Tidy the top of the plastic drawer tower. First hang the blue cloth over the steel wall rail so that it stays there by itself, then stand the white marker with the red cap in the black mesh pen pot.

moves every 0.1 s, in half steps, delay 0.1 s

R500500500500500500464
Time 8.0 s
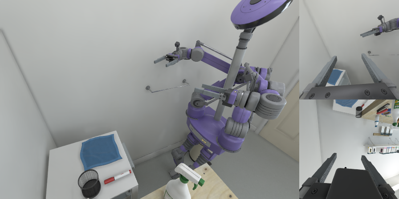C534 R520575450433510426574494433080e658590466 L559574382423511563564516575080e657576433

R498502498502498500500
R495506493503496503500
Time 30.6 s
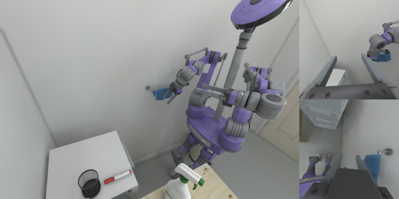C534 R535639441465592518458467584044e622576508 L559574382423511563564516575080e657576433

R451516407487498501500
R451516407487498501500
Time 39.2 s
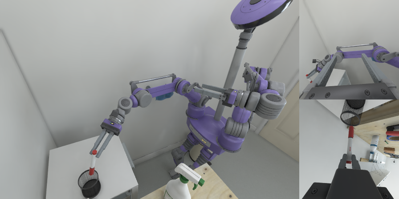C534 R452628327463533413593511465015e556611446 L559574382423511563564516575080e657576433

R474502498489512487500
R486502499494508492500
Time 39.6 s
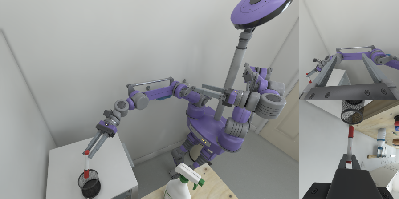C534 R447628327459530414590500457015e554615445 L559574382423511563564516575080e657576433

R500500500
hold
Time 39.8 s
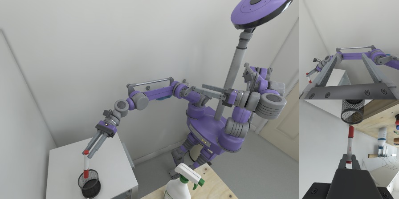C534 R447628327459529414590500457015e554614445 L559574382423511563564516575080e657576433

hold
R500502500502500498500
R500504500507500497500
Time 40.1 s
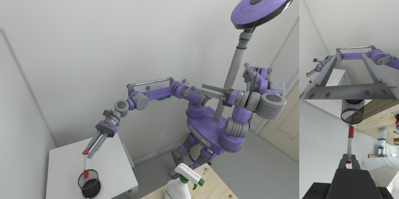C534 R447628327459530414590500457015e554614445 L559574382423511563564516575080e657576433

R500516500512500494500
R500532500514500493500
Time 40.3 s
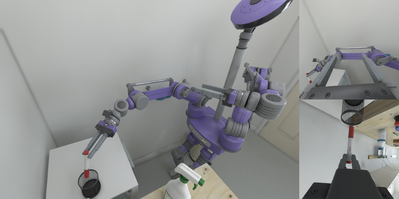C534 R447629327459533415590500457015e554616444 L559574382423511563564516575080e657576433

R500548500509500496500
R500562500
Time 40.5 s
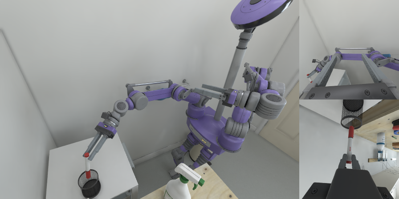C534 R447635327460538417590500457015e553618443 L559574382423511563564516575080e657576433

R500568500
R500566500
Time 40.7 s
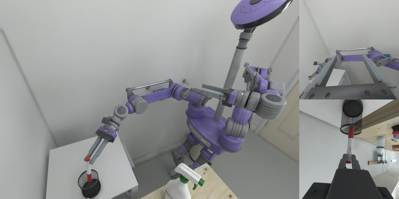C534 R447642327460538417590500457015e553617444 L559574382423511563564516575080e657576433

R500556500
R500546502
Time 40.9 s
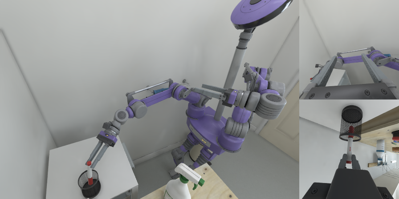C534 R447648327460538417590500457015e553617444 L559574382423511563564516575080e657576433

R500536502
R500530500
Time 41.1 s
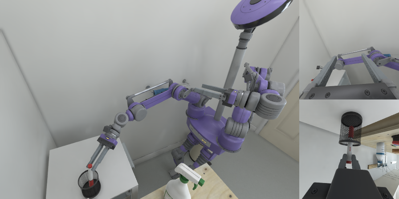C534 R447652327460538417590500457015e553617444 L559574382423511563564516575080e657576433

R500524500
R500520500
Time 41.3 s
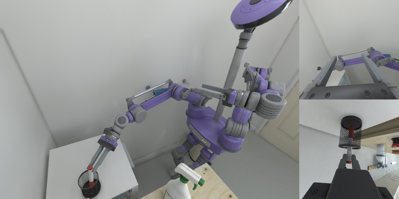C534 R447656327460538417590500457015e553618443 L559574382423511563564516575080e657576433

R500512500
hold
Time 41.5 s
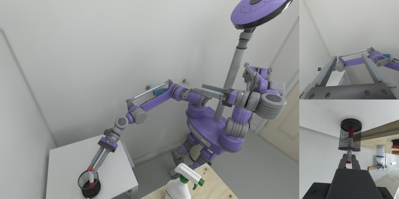C534 R447657327460538417590500457015e552618443 L559574382423511563564516575080e657576433

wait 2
R500498500500500500523
hold
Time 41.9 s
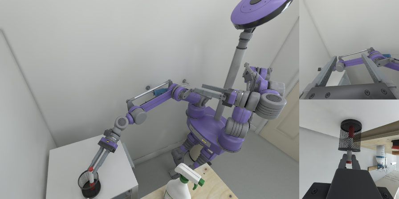C534 R447657327460539417590500457015e552618443 L559574382423511563564516575080e657576433

hold
hold
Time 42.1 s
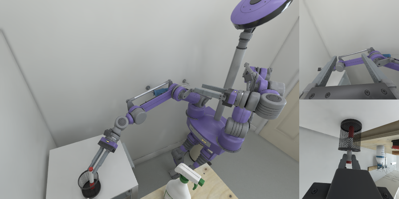C534 R447657327460539417590500457016e552618443 L559574382423511563564516575080e657576433

hold
hold
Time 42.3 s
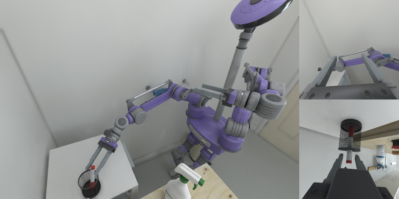C534 R447657327460539417590500457038e552618443 L559574382423511563564516575080e657576433

R503498505
R507494514
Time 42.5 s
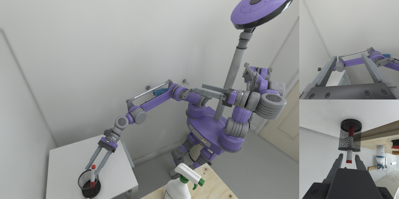C534 R447657327460539417590500457038e553618444 L559574382423511563564516575080e657576433

R514486530
R524476550
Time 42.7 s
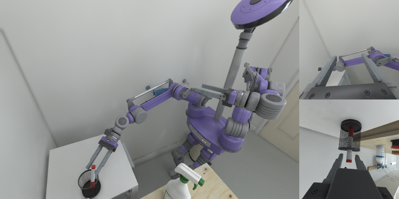C534 R448656329460539417590500457038e554614446 L559574382423511563564516575080e657576433

R531462564
R534446569
